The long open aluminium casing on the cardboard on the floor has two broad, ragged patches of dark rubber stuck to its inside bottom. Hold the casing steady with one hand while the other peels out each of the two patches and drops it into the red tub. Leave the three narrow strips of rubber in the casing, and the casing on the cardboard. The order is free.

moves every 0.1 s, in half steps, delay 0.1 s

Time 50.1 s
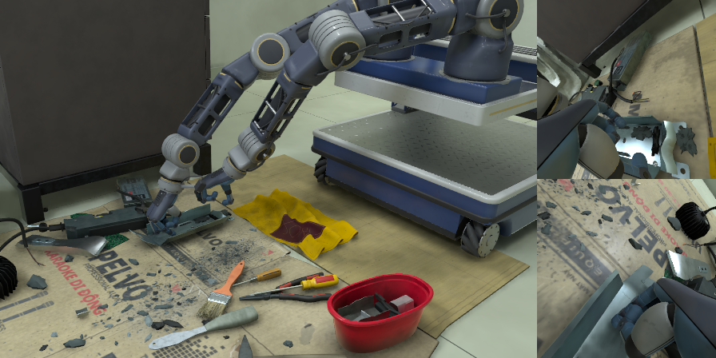C524 R442671543526596513422528444000t518537568i516532600m505537563r492534556e501567588 L468660566497600504599503490026t513487591i513435592m505463562r492466555e538548539

L512504517500532503500t501487496i502513495m500500498r500500498
L512506517500532503500t500497498i500503499m500500501r500500501
L510508516500532503500t500495499i500504499m499500500r501500500
L510512516500534503500t500504501i499494502m500500501r500500501
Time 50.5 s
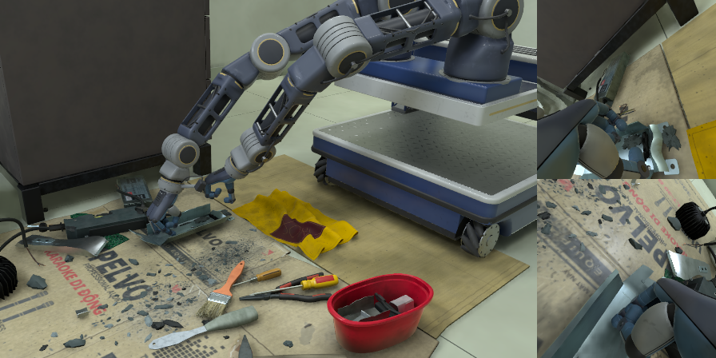C524 R442671543526596513422528444000t518537568i516532600m505537563r491534555e501567588 L471660569496600504595505468017t514482590i514441590m506463561r492466554e540551533

L509514515499534504500
Rr500499500 L510518513497532503500
Ri498506503 L511526515499524502500
L510536516502516501500
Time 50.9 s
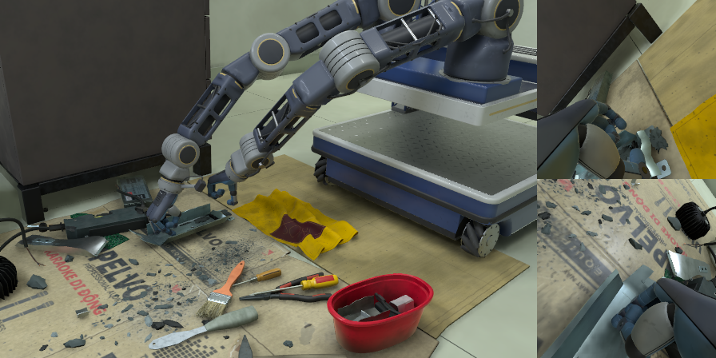C524 R442671543526596513422528444000t518537568i516532600m505537563r492534555e501567588 L473662573495600504583507445021t514484590i514437591m505463562r492466555e544558530

L508538512
L506536508500502500500
L503530505
Ri499506503 L502524501
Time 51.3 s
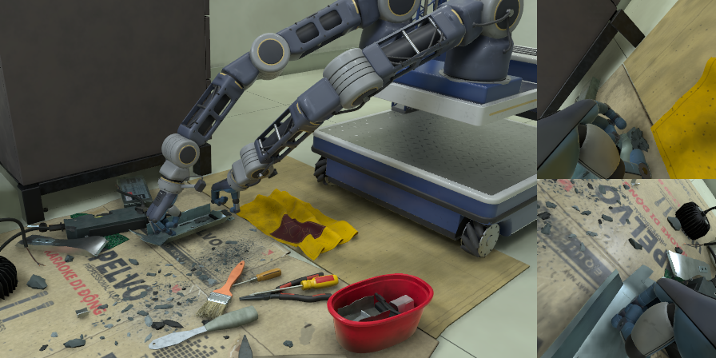C524 R442671543526596513422528444000t518537568i516532600m505537563r492533555e501567588 L475670576494600504577507436022t514484591i513437592m505463562r492466555e546567531

L500518500
L499512502
Ri499505503 L500510500
Lt499500500
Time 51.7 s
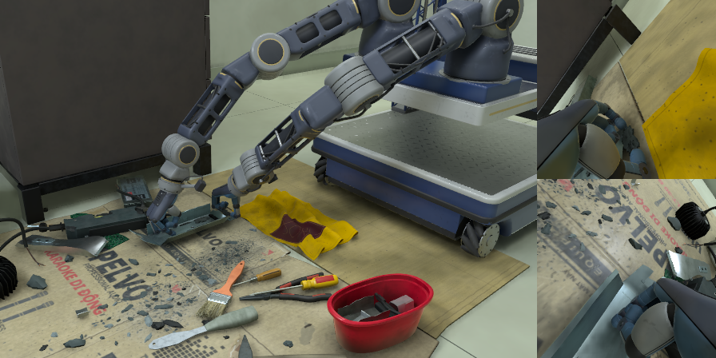C524 R442671543526596513422528444000t518537568i516532600m505537563r492533555e501567588 L475673576494600504577507437022t514484591i514437591m505463562r492466555e547571533

hold
hold
Lt498500500
Li499498502
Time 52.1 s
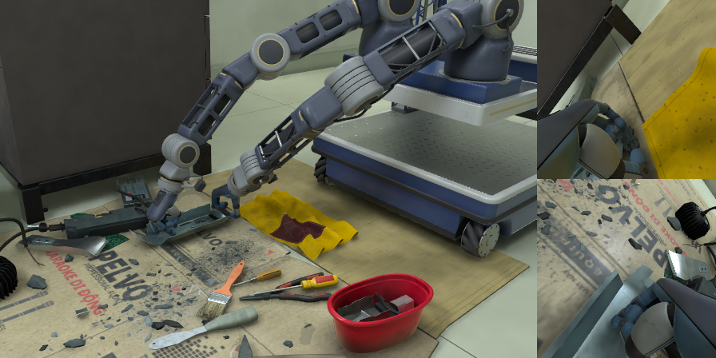C524 R442671543526596513422528444000t518537568i516531600m505537563r492533555e501568588 L475673576494600505577507437022t514484590i514438590m506463562r492466555e547571533

Ri498507503 Lt499495500i500503502
Li500504501
Ri498508503 L503510500t500495500
Ri498509503 Li500504501
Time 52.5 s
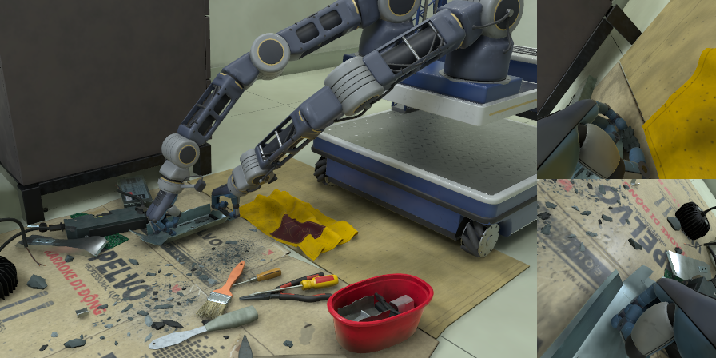C524 R442671543526596513422528444000t518537568i516531600m505537563r492533555e501568588 L475673576494600505577508437018t514482590i514439591m505463562r492466555e547571533

Lt500498500i500504501
Lt500498500
Ri498508504 Lt499502500i500500501
Ri498508504 Lt500498499i501503500m500500499r500500499
